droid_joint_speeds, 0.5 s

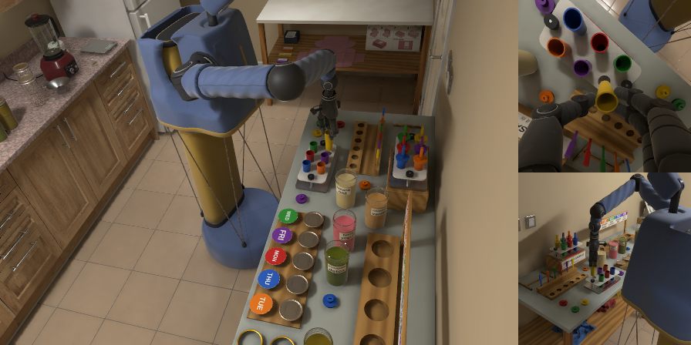R joints 111 16 -109 124 -69 9 59, 556 40 178, -1 0 -100, -74 68 0, 27, tips 0 -25 176, 15 24 177, -15 26 178. Torso joints 697. Base. Camera 1187 -1380 1397, -44 59 -68, 86 50 -11

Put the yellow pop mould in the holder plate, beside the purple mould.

[-0.01, 0.02, -0.01, 0.02, 0.00, -0.02, -0.01, 0.92, 0.000, 0.000, 0.000, 0.000, 0.000, 0.000, 0.000, 0.000, 0.000, 0.000, 0.000, 0.000, 0.000]
